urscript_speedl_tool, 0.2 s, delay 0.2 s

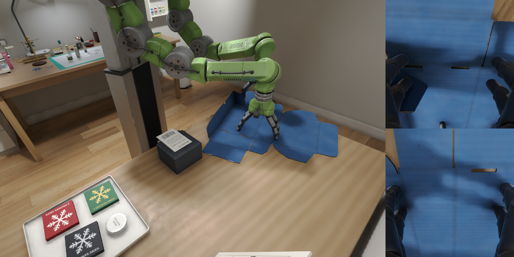R 239 540 700, 0 100 0, -89 0 46, 126, tips 18 -74 147, 18 75 146, -18 75 146, -18 -74 147. L 277 514 908, -3 100 -6, 89 0 -46, 112, tips 18 64 147, 18 -64 146, -18 -65 147, -18 64 147. Base. Camera 554, -3 59 81, 100 6 0

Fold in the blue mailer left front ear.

speedl(in_tool([0.000, 0.000, 0.000, 0.00, 0.00, 0.00]), a=5) # right
rq_move(16) # right
set_thumb([0.004, 0.003, -0.006]) # right
set_index([0.000, -0.005, 0.000]) # right
set_middle([0.000, -0.005, 0.001]) # right
set_ring([0.000, 0.000, 0.000]) # right
speedl(in_tool([-0.053, -0.074, 0.041, -0.01, -0.07, 0.01]), a=5) # left
rq_move(30) # left
set_thumb([0.000, 0.000, 0.000]) # left
set_index([0.000, 0.000, 0.000]) # left
set_middle([0.000, 0.000, 0.000]) # left
set_ring([0.000, 0.000, 0.000]) # left
set_base([0.000, 0.000, 0.00])
